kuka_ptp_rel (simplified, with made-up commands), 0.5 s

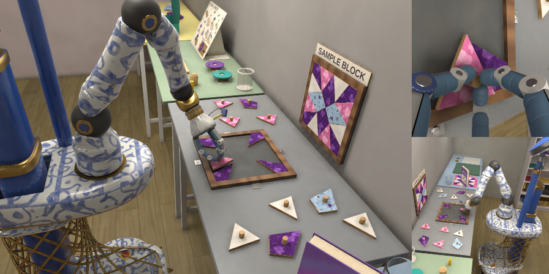R joints 21 25 43 139 92 -57 31, 441 -44 54, 38 -55 -74, -53 -79 32, 9, tips 0 -15 146, 7 4 143, -13 8 146. Torso joints 499. Base. Camera 166 -861 685, 23 81 -55, 97 -26 2

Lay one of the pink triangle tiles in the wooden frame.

PTP_REL {A1 -0.55, A2 2.08, A3 -1.23, A4 0.55, A5 -2.98, A6 0.04, A7 3.39}
GRIP(0.0)
